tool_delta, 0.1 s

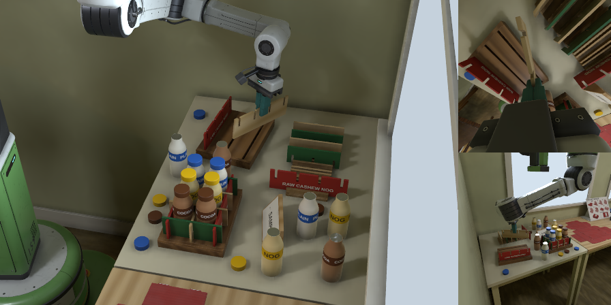R 93 1069 1529, -8 100 -2, 67 4 -74, 5. Base. Camera 2029, 0 63 78, 100 0 0

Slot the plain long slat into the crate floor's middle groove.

R496471515501498482495 B500500500
